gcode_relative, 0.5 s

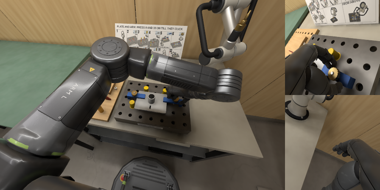R 349 -422 241, 0 0 -100, 99 -17 0, 96, tips 15 -12 123, 21 106 124, 4 106 125, -13 107 122, -28 104 102. L 450 -71 96, 2 3 -100, -61 -79 -4, 40, tips 15 -19 124, 23 -74 125, 6 -74 125, -10 -40 66, -22 -39 59. Base. Head 12 44. Camera 153 13 495, 58 15 -80, 20 -98 -4

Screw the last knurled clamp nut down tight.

T2 G91 G1 X-0.5 Y0.1 Z0.1 A-0.2 B0.0 C0.1 S20.4
T2 M100 (thumb) -0.3 -11.0 0.0
T2 M100 (index) 0.1 11.7 0.1
T2 M100 (middle) 0.0 10.9 0.0
